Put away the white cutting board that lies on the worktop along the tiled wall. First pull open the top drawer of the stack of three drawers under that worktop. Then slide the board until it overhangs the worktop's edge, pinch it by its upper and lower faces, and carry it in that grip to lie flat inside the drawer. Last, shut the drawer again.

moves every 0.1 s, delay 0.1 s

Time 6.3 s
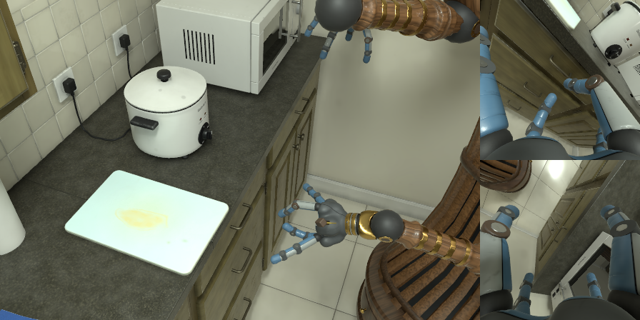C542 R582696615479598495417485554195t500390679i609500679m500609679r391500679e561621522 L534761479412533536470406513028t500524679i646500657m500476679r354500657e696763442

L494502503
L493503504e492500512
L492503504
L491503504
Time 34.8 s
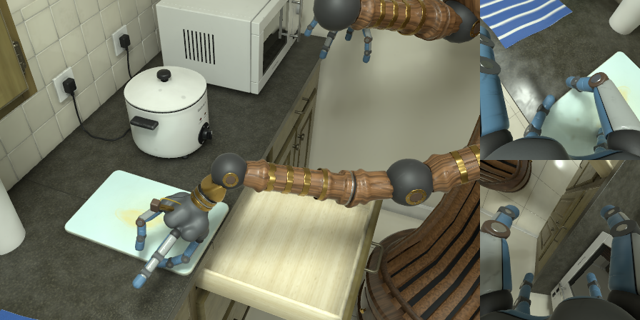C542 R582696616479598495417485554195t500390679i609500679m500609679r391500679e560621523 L449731427433571476426441531040t500530679i645500658m500471679r353503656e600694450

L503516500r501496501
L505514499r501495501
R500500499 L509512498
L514509496r501490501
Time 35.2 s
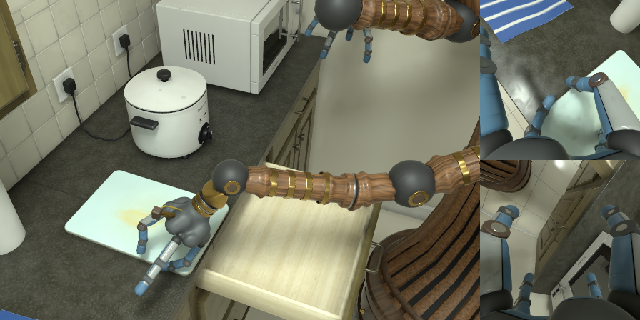C542 R582696616479598495418485554195t500390679i609500679m500609679r391500679e560621523 L450734427433572480426439528040t500530679i646500657m500471679r354508657e601696449

L518508494r500488501
L520508493r501487501
R502499500 L519508492r502486502e512522495
R502499500 L516508493r503489503e509516494
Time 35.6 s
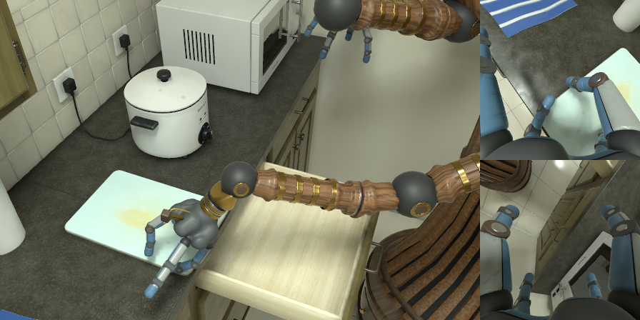C542 R582696616479598495418485554195t500390679i609500679m500609679r391500679e560621523 L456734425433571479426439527040t500530679i646500657m500471679r353506656e606706448

L512508493r504488504
Lr504488503
L504508497r504487503
Lr504486503
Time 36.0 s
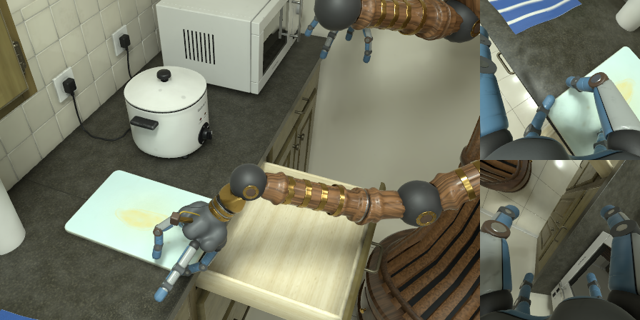C542 R582696616479598495417485554195t500390679i609500679m500609679r391500679e560621523 L459734424433572479426438526040t500530679i646500657m500471679r353505657e607709447

Lr506485504
R501499499i501500500r499500500 Lr506485504
Ri507500497r493500497 L504508496r506484503
Ri517500492r483500492 Lr505483503
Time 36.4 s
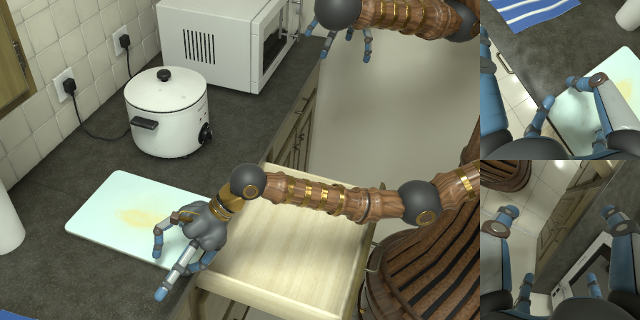C542 R582696616479598495418485554195t500390679i610500679m500609679r390500679e561621523 L459734424433572479426438526040t500530679i646500657m500471679r356503659e607708447

Ri526500486r474500486 Lr505483502
Ri530500482r470500482 Lr499484496
Lr498484496
Lr498485495
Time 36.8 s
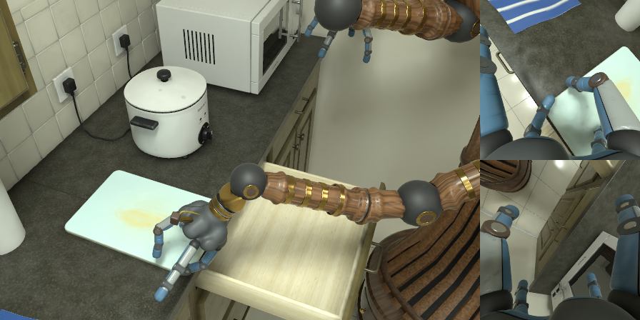C542 R582696616479598495417485554195t500390679i639500663m500609679r361500663e561621523 L459733424433572480426438525040t500530679i646500657m500471679r356501659e607708447

Ri504500496r496500496 Lr498485495
Lr502485499
R501499498500499500500t500503500m500497500 L504508497t500503500m500496500r501485498
R498498494501497500500t500509500m500491500 L504504497t500508500m500491500r500486497
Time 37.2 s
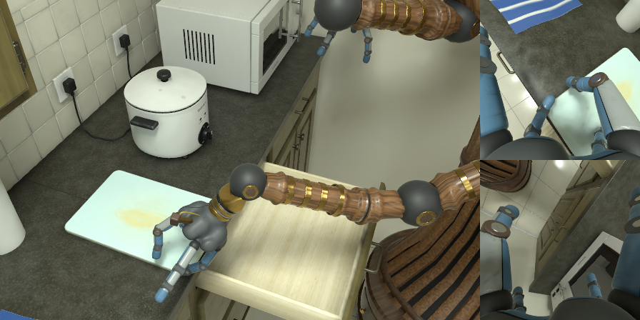C542 R582696616479598495417485554195t500390679i645500658m500609679r355500658e561621523 L459733424434572479425438525040t500530679i646500657m500470679r355500658e607708447

R495496488501493500500t500512500m500488500 L504497497t500514500m500486500r499486496
R491494481502488500500t500511500m500489500 L504488497t500517500m500483500r498489495
R488492476503485500500t500507500m500489500 L505480497493503500500t500512500r497490493
R487491474503483500500t500505500m500489500 L510475495496504502500r492495489
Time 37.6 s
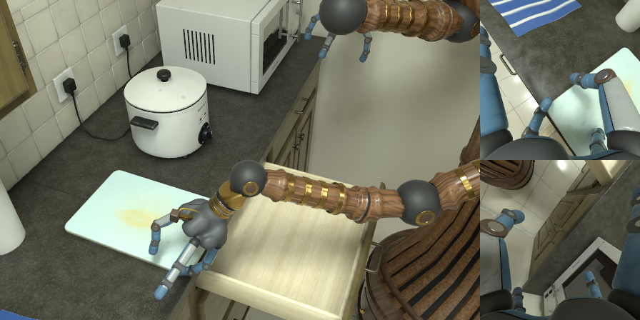C542 R578694610480598495411484542173t500404679i646500657m500596679r354500657e566622512 L460730423434572477425440528071t500546679i646500657m500456679r356488659e607708447

R487492473502482500500t500505500m500489500 L517475493501506504500r492509492
R487492474502482501500t500506500m500489500 L524482490505508506500r495514497
R487492473503482501500t500507500m500489500 L530489488507510508500r498514499
R487492473503482500500t500508500m500489500 L534492485509511509500r499507499
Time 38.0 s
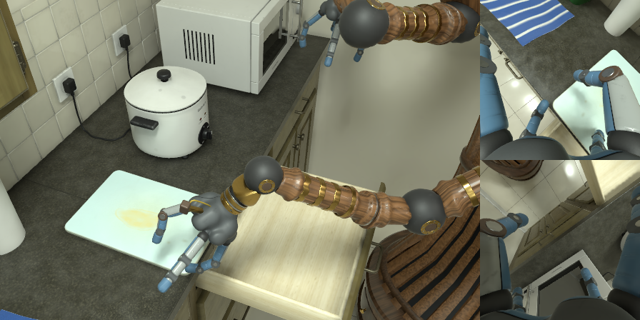C542 R572691598481598493403482516153t500411679i646500657m500583679r354500657e577622498 L467721420427567486433434532079t500550679i646500657m500451679r353495657e615719443

R486492473502482500500t500508500m500489500 L536493483511511510500r500503500
R486492474502483500500t500508500m500489500 L536493483512512510500
R486493474502483500500t500508500m500488500 L536494485511512510500e526523482
R486493474502482501500t500508500m500488500 L535496485511512510500
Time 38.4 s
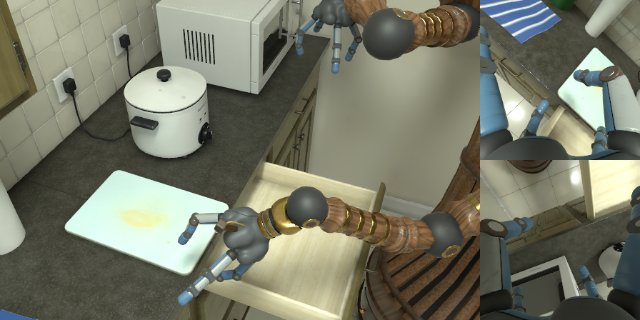C542 R565688586484598493402483488130t500420679i646500657m500570679r354500657e587623487 L482718415418556509449420531080t500550679i646500657m500451679r355500659e627732436

R486492474502482501500t500508500m500488500 L533501486511512510500
R486492474503482500500t500508500m500488500 L531507486511512510500
R486493473503482500500t500511500m500487500 L530513487512512509500
R486493473502483501500t500512500m500487500 L529516488512512510500
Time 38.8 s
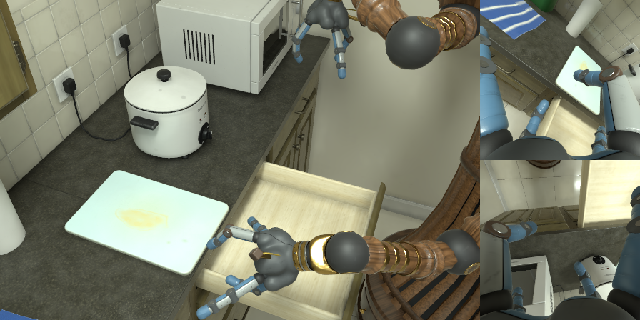C542 R558685574486599493409485461106t500431679i646500657m500556679r354500657e598623479 L496719409414541530466410526080t500550679i646500657m500451679r355500659e638740432

R485492474502483501500t500512500m500487500 L528518488511512510500
R485493475502482501500t500513500m500487500 L528520488511512510500
R484495474503482502500t500513500m500487500 L527519488511512510500
R483498474503484505500t500513499m500487499 L526518490511511509500
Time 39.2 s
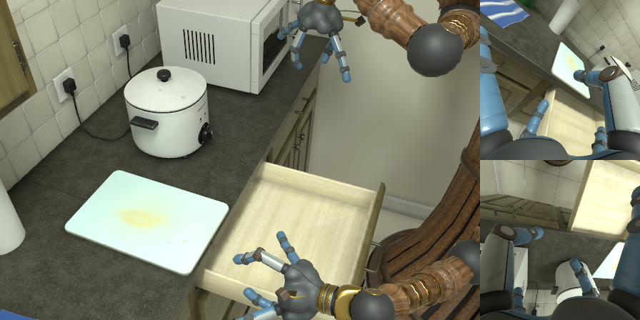C542 R551682562487599494423486437075t500446679i646500657m500541679r354500657e607624474 L508727405417522550483403515080t500550679i646500657m500451679r355500659e646744430

R482500474503485508500t500513499m500493499 L523515491510510508500
R481502475503485509500t500513500m500495500 L517512494507508506500
R481503475503485510500t500511500m500498500 L511508495504505504500
R481503475503485510500t500502500 L505503499502502502500
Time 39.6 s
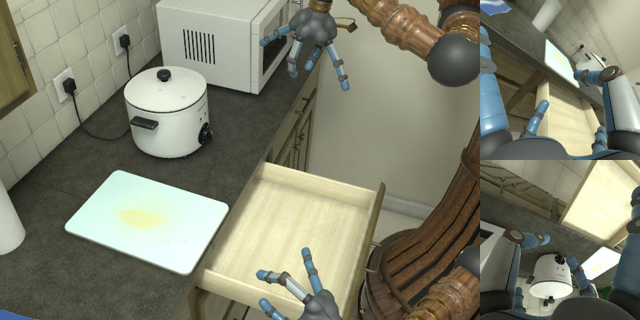C542 R542682550478597495442483420049t500463679i646500657m500531679r354500657e617628468 L517733401422507562495400504080t500550679i646500657m500451679r355500659e648744427

R481503475503485510500t500506497i499500502m500487495r501500502
R480503475503485510500t500503500i501500500m500499500r499500500
R480503476502485510500
R480503475502485510500t500501502m500506502 L501499501
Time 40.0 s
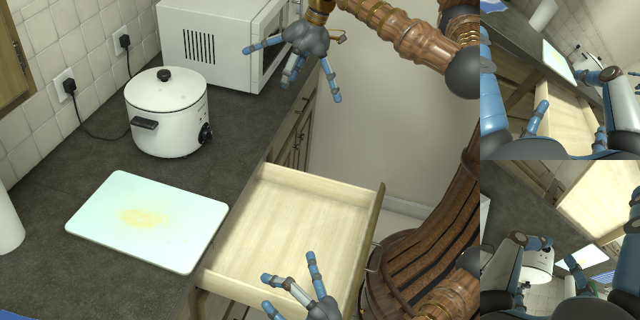C542 R533683538466594493465481408037t500469678i646500657m500525677r354500657e624632465 L517733401423505563496400503080t500550679i646500657m500451679r355500659e648744427

R480503475503485511500t500503499i498500501m500496498r501500501e511518494
R481503476503485511500t500502500i499500500m500501500
R481503477503486510500t500501500
R481503477503485510500
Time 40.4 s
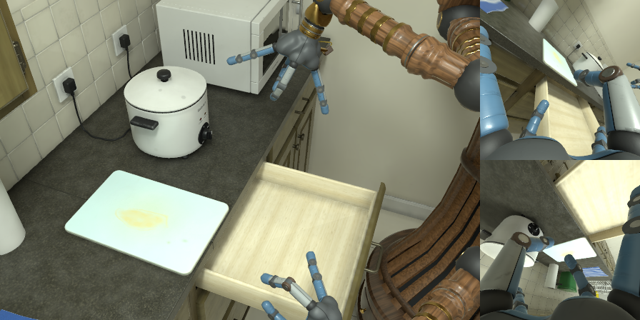C542 R524685527454588488490482402036t500471678i645500658m500527678r354500658e629638462 L517733401423505563496400503080t500550679i646500657m500451679r355500659e648745427

R480503476503485510500m500502501
R480504476502485510500
R480504476502485510500
R480503476503485510500i500500501
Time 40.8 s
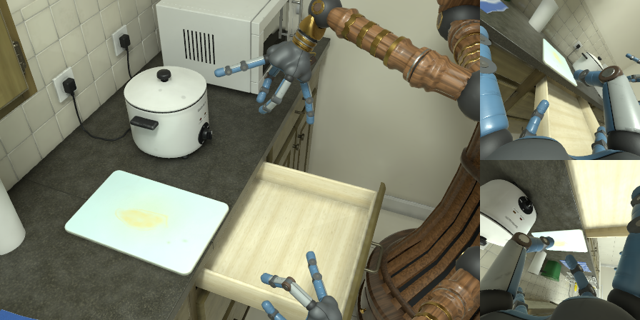C542 R514686515446582481515487402039t500470679i646500657m500529679r354500658e630644461 L517733401423505563496400503080t500550679i646500657m500451679r355500659e648745427

R480503476503485510500
R479503476503485511500i500500501e494520501
R478503477503485511500e492522501
R475505478504486510500e489522503
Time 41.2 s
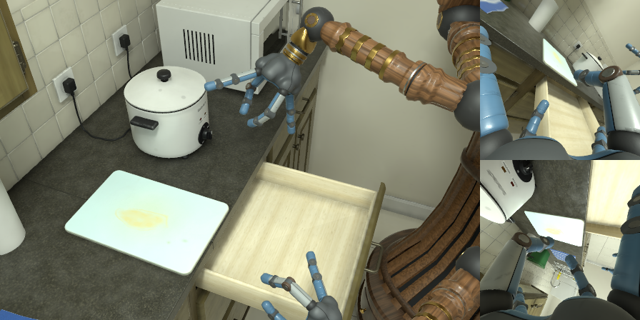C542 R505688503440575472539497408039t500470679i646500658m500529679r354500658e629652461 L517733401423505563496400503080t500550679i646500657m500451679r355500659e648745427

R470508478505487510500i501500499
R464510479506488511500
R459511480508489512500
R456512480509489512500
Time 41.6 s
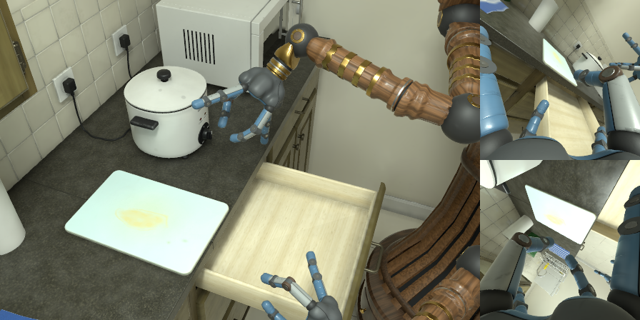C542 R490691492436569467555512418039t500470679i645500659m500529679r354500658e623662464 L517733401423505563496400503080t500550679i646500657m500451679r355500659e648744427

R456513481509489512500
R456513481509489513500
R456512481509490513500
R455512481509490513500
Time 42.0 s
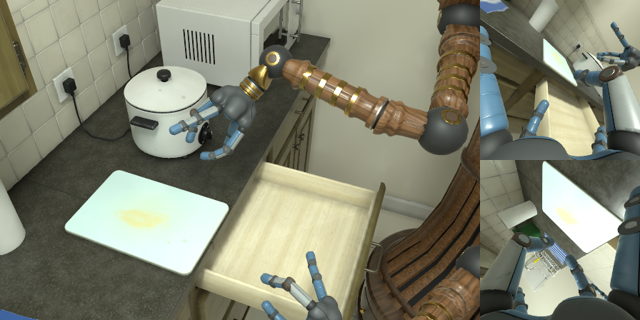C542 R470697482430563465565534432039t500470679i645500659m500529679r354500658e613673469 L517733401423505563496400503080t500550679i646500657m500451679r355500659e648744427

R455512481509490513500
R455512482508489512500
R456512482508490512500
R457512485507491512500
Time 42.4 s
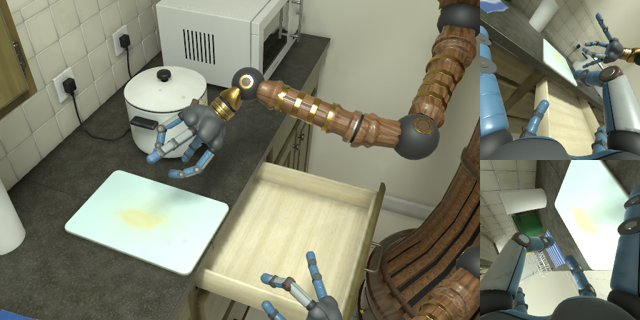C542 R450702472427556462567553449039t500470679i645500659m500529679r354500658e601682478 L517733401423505563496400503080t500550679i646500657m500451679r355500659e648744427

R459512489506492511500
R460510498503495510500
R461510505500497509500
R461508511497499508500
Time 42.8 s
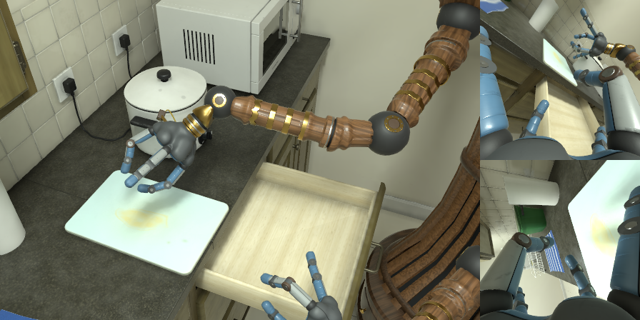C542 R432708467423549458564566461039t500470679i645500659m500529679r354500658e588686488 L517733401423505563496400503080t500550679i646500657m500451679r355500659e648744427

R462508514496500507500e467498529
R462509515496500507500e466483527
R462509514496500506500e464469529
R463507514496501506500e461467536
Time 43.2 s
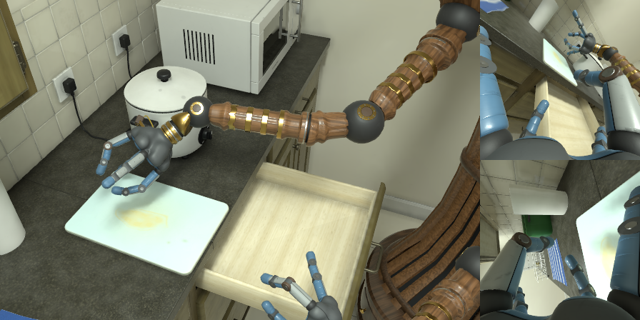C542 R415712472420539455558571459039t500470679i645500659m500529679r354500658e574679499 L517733401423505563496400503080t500550679i646500657m500451679r355500659e648745427

R467505513497501506500e462477543
R475502510498501504500e468488543
R484500508499500503500e476496538
R493498505499500502500
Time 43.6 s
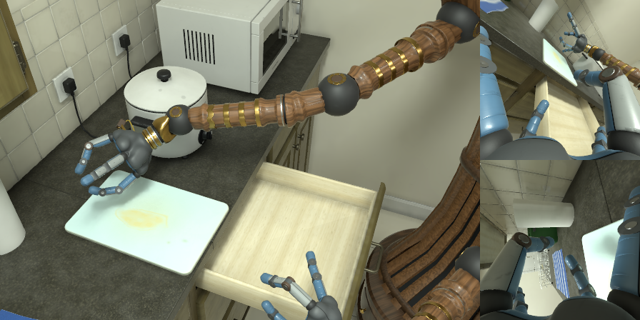C542 R401715475417532455552573455039t500470679i645500659m500529679r354500658e562672514 L517733401423505563496400503080t500550679i646500657m500451679r355500659e648745427

hold
hold
hold
hold
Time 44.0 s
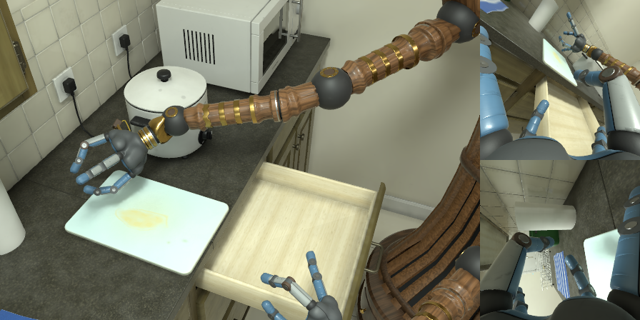C542 R400715475416531454551573455039t500470679i645500659m500529679r354500658e562672515 L517733401423505563496400503080t500550679i646500657m500451679r355500659e648745427

hold
R503498503
R504498504 L500498503
R504498504
L500499502
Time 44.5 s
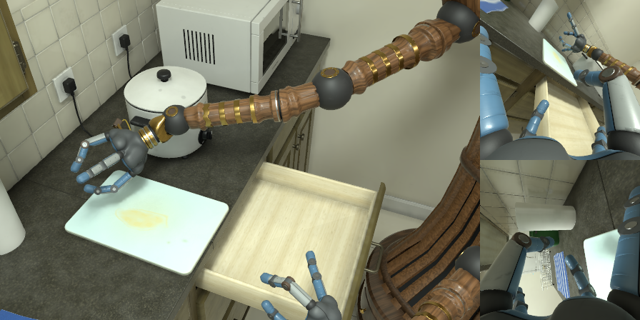C542 R400715476417531454551573455039t500470679i645500659m500529679r354500658e562672514 L517733402423505563496400503080t500550679i646500657m500451679r355500659e648745427

hold
hold
R502505501
R502511501
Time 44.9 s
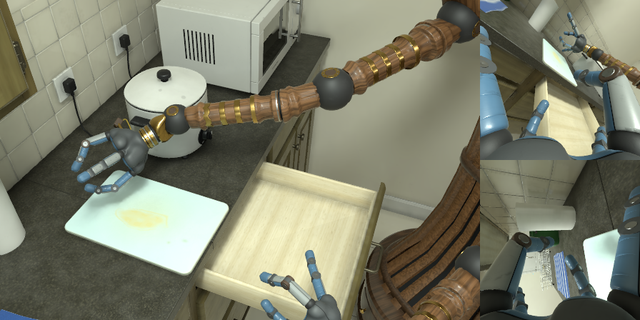C542 R400715477416531454551573455039t500470679i645500659m500529679r354500658e562672514 L517733402423505563496400503080t500550679i646500657m500451679r355500659e648745427

R501514502
R502515501
R503515502
R503512502
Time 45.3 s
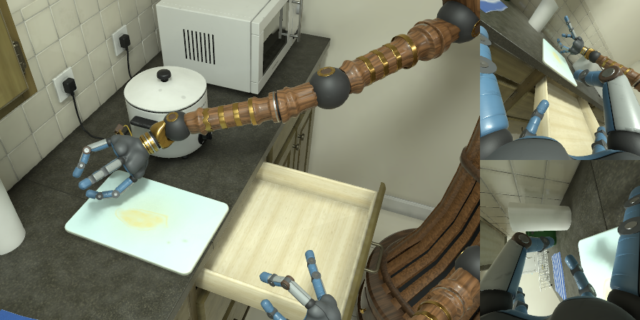C542 R400722476416531454551573455039t500470679i645500659m500529679r354500658e560674518 L517733402423505563496400503080t500550679i646500657m500451679r355500659e648745427

R503509501
R504509501
R506507500i503504497 L500500500
R509506498
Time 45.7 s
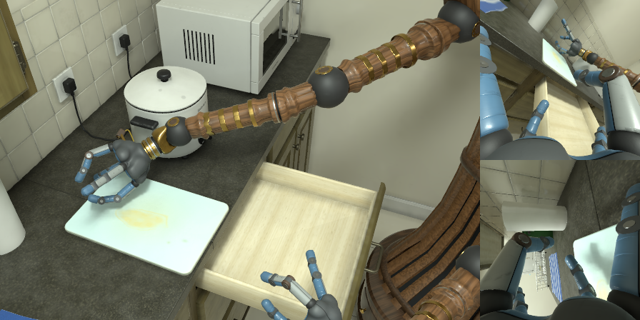C542 R401725476416531455551574456039t500470679i642495661m500529679r354500658e560673518 L517733402423505563496400503080t500550679i646500657m500451679r355500659e648744427

R514505495i505506495e505493490
R519504493497500497500i506507494e507490484
R523503490497501496500i508508492e510490479
R524503490498501495500i509509491
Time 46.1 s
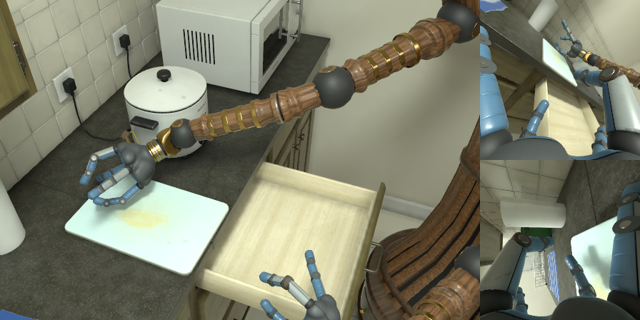C542 R405726475417532455551575458039t500470679i640493663m500529679r354500658e565668509 L517733402423505563496400503080t500550679i646500657m500451679r355500659e648745427

R525504489498501495500i510510490 L500499501
R524504489498501495500i510510490
R524504489498501495500i510511489
R524505489498502495500i509511489 L501499501
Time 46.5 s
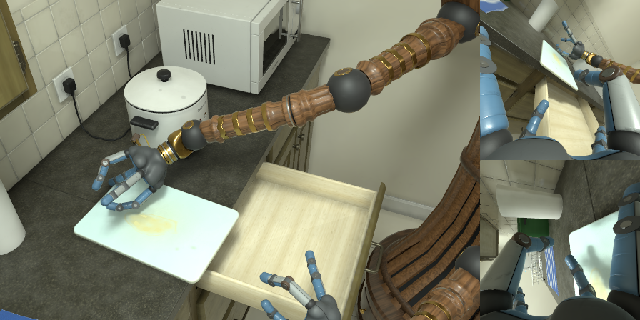C542 R415726470418536455554574460039t500470679i642495661m500529679r354500658e572663498 L517733402423505563496400503080t500550679i646500657m500451679r355500659e648744427

R525505489497502494500i509512489
R525505489497502494500i509512489
R524505489497502495500i509513489e513489487
R524506489497502495500i509513488
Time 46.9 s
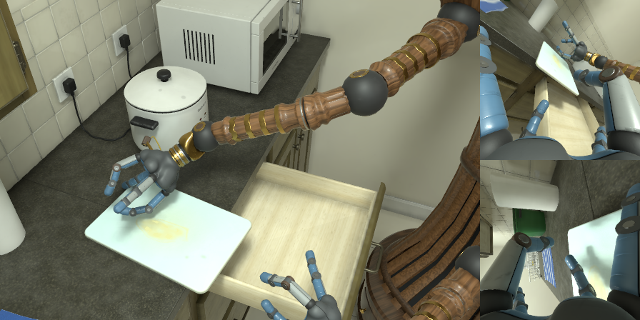C542 R424726466419540456557573463039t500470679i644496659m500529679r354500658e579659490 L517733402423505563496400503080t500550679i646500657m500451679r355500659e648745427

R524506489496502494500i509513488
R525506489496502494500i507513490
R523506490496503494500i507513490
R521506490495503494500i507512489
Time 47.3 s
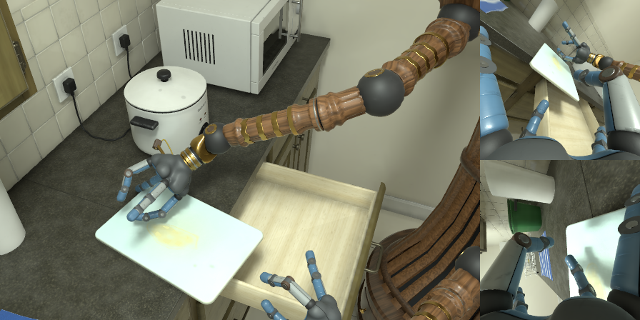C542 R433727461421544458559573465039t500470679i647499656m500529679r354500658e586654483 L517733402423505563496400503080t500550679i646500657m500451679r355500659e648745427

R517506492i508511488
R513506495494503496500i508510488
R508506498494503496500i509510487
Ri509510487
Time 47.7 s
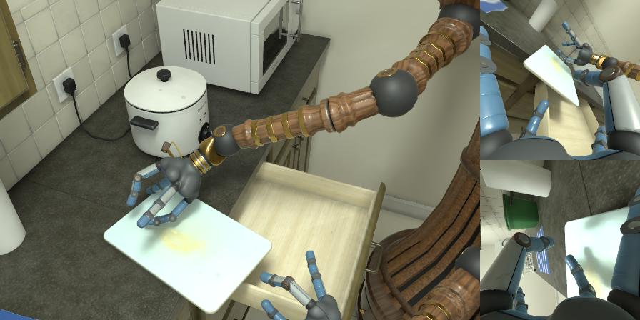C542 R439727458422547459561572467039t500470679i650500653m500529679r354500658e590652480 L517733402423505563496400503080t500550679i646500657m500451679r355500659e648745427

Ri509510487
R503505501i508510487
R503504501i508509487 L500499502t500496500m500502500r499500499
R503500502i508509488 L497501507t500494500m500505500
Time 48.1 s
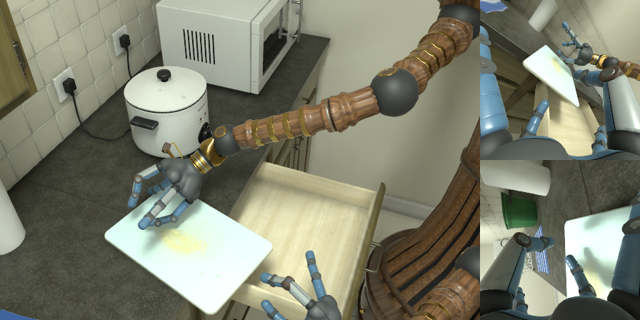C542 R439727458423548458562571467039t500470679i652501652m500529679r354500658e589652480 L517733402423505563496400503079t500549679i646500657m500451679r355500659e648745427

R502495502i507509488 L494504513
R501486503i507507489e496486504 L492506519500499500500t500495500m500505500
R500479504i505506491e494482505 L490507521500498500500t500498500m500501500
R500474504i505503491e495480505 L490507523t500493498i497500503m500508498r500500499
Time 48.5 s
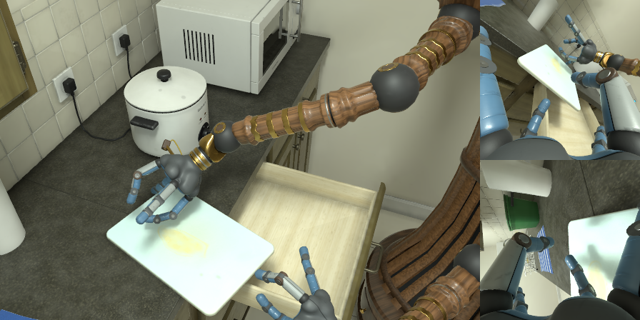C542 R438722459422547458562569463039t500470679i655510647m500529679r354500658e589647481 L513736408422505562496400503067t500542679i646500657m500456679r356500659e648746431

R501474505i497494503 L489508523500498500500t500499500i500500501m500502500r498500498
R505469508499501499500i494489507 L486505521t500496499i499500501m500505499r498500498
R510468513500502498500i494490507 L483503520t500503501i501500499m500498501r495500496
R514464516500503498500i498494502 L481500519m500499501
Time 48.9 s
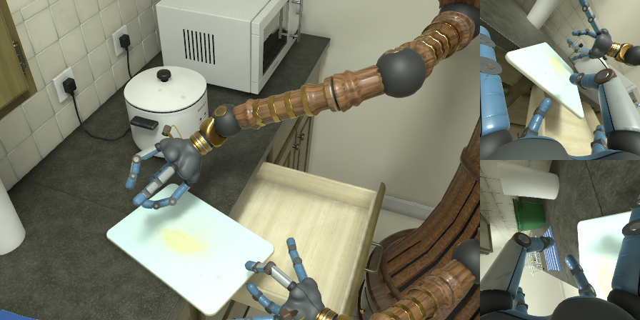C542 R440709462422548459562567460039t500470679i647502657m500529679r354500658e592636480 L507739417421505561496400503060t500539678i644500660m500460678r358500661e647746434

R517464518501503498500i501498499e511464501 L479500519m500498501
R518463520501502498500i502499498 L479499518
R519462519501502497500e514471500 L479500518
R519463519502503497500e517480496 L479499517
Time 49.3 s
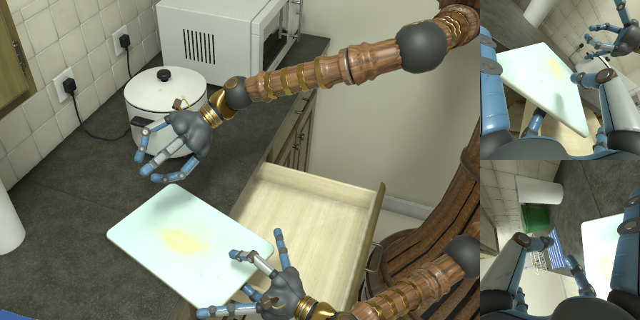C542 R448694470422550462563566458039t500470679i645500659m500529679r354500658e600620479 L497739425421505561496400503064t500542679i644500659m500458679r354500657e642743436

R518464519502503498500e518490493 L479500518
R518463519501503498500e517495492 L481500517
R517464519501502498500e516503490 L484501514
R514471515501502498500e511508491 L489502510
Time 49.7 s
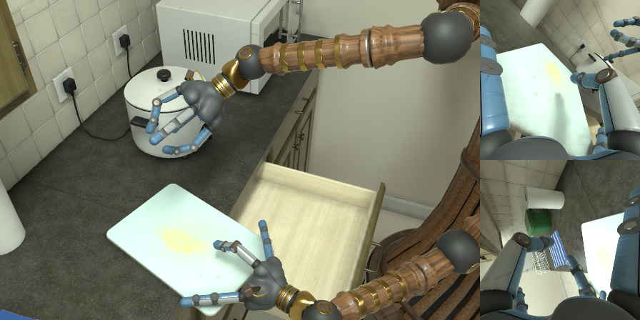C542 R456678478422553466563565457039t500470679i645500659m500529679r354500658e609616475 L488740432421505561496400503064t500542679i644500659m500458679r354500657e636740437

R510481510e505504496 L494502507
R505490505e500500500
R501496503e497502501 L500500501
Re495504501
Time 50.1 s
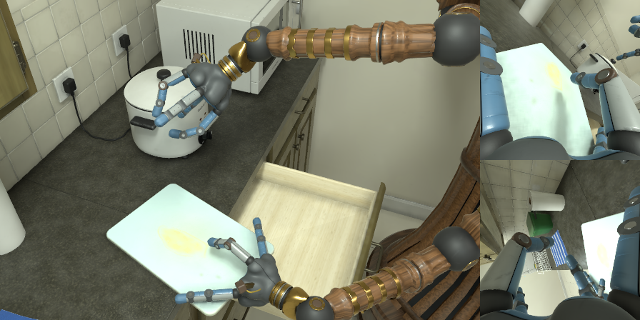C542 R458673480423554467563564457039t500470679i645500659m500529679r354500658e612616474 L486741433421505561496400503064t500542679i644500659m500458679r354500657e635739438

hold
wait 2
R501499500
L502499501
hold
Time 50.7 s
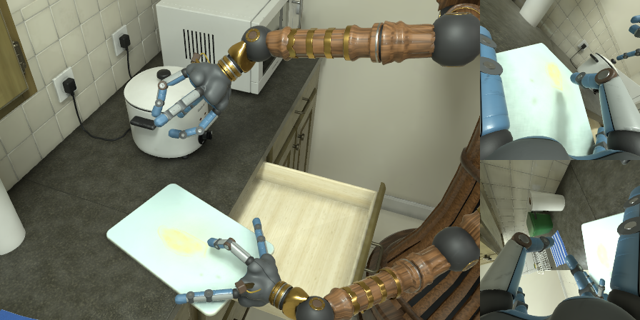C542 R458673480423554467563564457039t500470679i645500659m500529679r354500658e612616474 L486741433421505561496400503064t500542679i644500659m500458679r354500657e636739438

hold
hold
Lt500495500m500505500
hold
R501499501 Lt500494500m500505500
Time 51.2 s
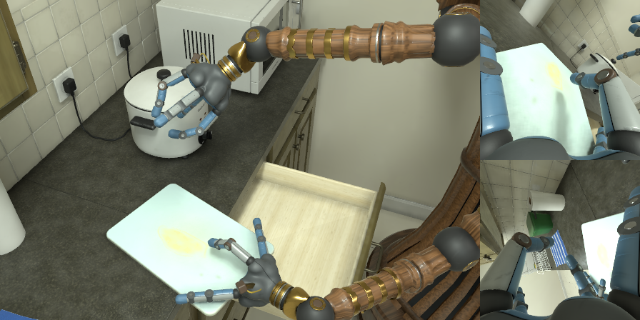C542 R458673480423554467563564457039t500470679i645500659m500529679r354500658e612616474 L487741433421505561496400503058t500538679i644500659m500461679r354500657e636739438

Lt500495500m500505500
Lt500495500m500505500
Lt500495500m500505500
Lt500495500m500505500
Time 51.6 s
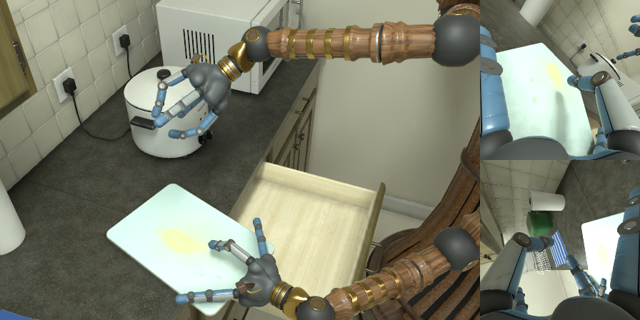C542 R458673480423554467563564457039t500470679i645500659m500529679r354500658e612616474 L487741433421505561496400503047t500532679i644500659m500466679r354500657e636739438

Lt500495500m500502500
Lt500495500m500500499
Lt500495500
Lt500495500
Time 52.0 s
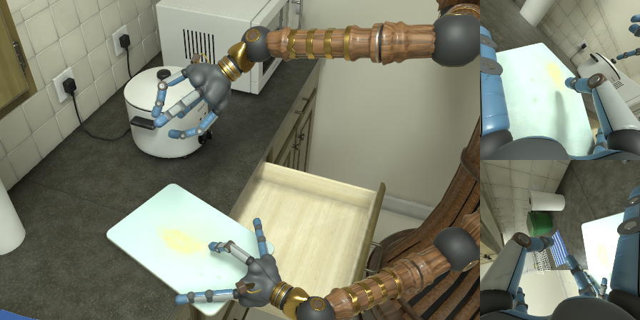C542 R458673480423554467563564457039t500470679i645500659m500529679r354500658e612616474 L487741433421505561496400503040t500526679i644500659m500467679r354500657e636739438

Lt500495500
Lt500495500
Lt500495500
Lt500494500m500500501
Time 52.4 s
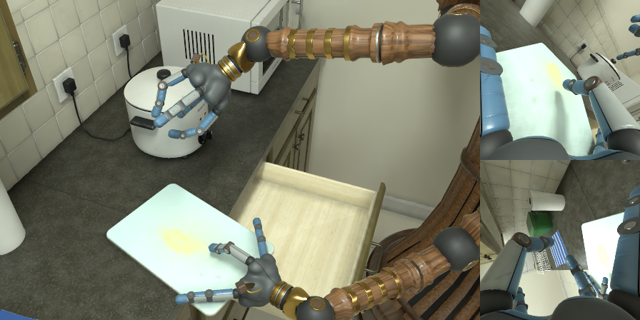C542 R458673480423554467563564457039t500470679i645500659m500529679r354500658e612616474 L486741433421505561496400503034t500520679i644500659m500466679r354500657e636739438

Lt500494500m500500501
Lt500494500m501500500
Lt500494500m500500499
Lt500494499
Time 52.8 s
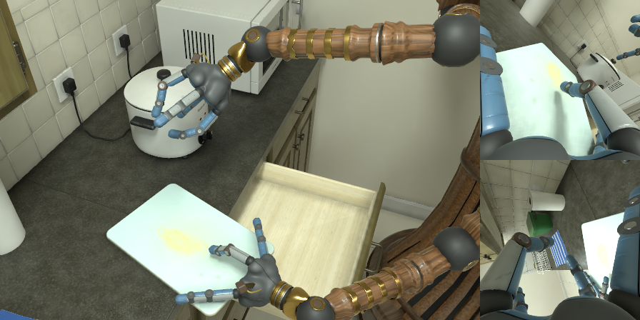C542 R458673480423554467563564457039t500470679i645500659m500529679r354500658e612616474 L487741433421505561496400503027t500513679i644500659m500466679r354500657e636739438

Lt500494500
Lt500498499m500504499
Lt500491494i499500500m500516494r503500503
Lt500498500i502500498m500504500r501500500
